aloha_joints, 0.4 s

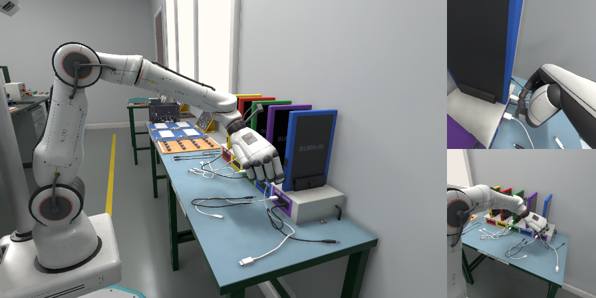R joints 4 9 103 -70 71 106, 642 -196 114, 38 -12 -92, -16 -99 6, 0, tips 24 56 155, 26 75 157, 10 64 90, -14 61 80, -31 59 72. Torso joints 272. Base. Camera 150 -748 452, 47 83 -30, 88 -48 2
[0.067, 0.155, 1.802, -1.223, 1.237, 1.853, 0.00, 0.024, 0.056, 0.155, 0.026, 0.075, 0.157, 0.010, 0.064, 0.090, -0.014, 0.061, 0.080, -0.031, 0.059, 0.072, 0.272, 0.000, 0.000, 0.000]

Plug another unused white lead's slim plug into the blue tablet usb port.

[0.064, 0.171, 1.775, -1.223, 1.238, 1.844, 0.00, 0.029, 0.081, 0.140, 0.032, 0.050, 0.140, 0.010, 0.064, 0.089, -0.015, 0.061, 0.080, -0.030, 0.059, 0.073, 0.272, 0.000, 0.000, 0.000]
